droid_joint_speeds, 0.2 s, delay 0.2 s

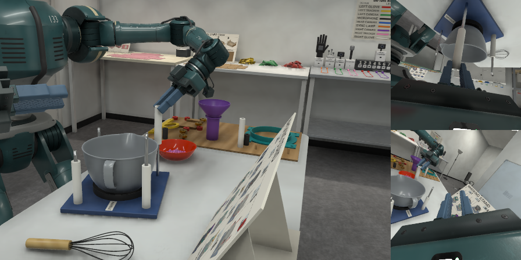R joints 69 57 -69 75 -12 61 -134, 568 -218 307, 24 97 -1, 69 -16 71, 20. L joints 96 50 -103 87 -37 76 -88, 451 151 210, -31 -68 -67, 91 -42 0, 18. Torso joints 343. Base. Camera 1096 -540 439, -58 76 -29, 79 62 4

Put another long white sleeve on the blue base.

[0.00, 0.00, 0.00, 0.00, 0.00, 0.00, 0.00, 0.82, -0.33, -0.08, -0.02, -0.14, -0.10, -0.16, -0.24, 1.00, 0.000, 0.000, 0.000, 0.00]
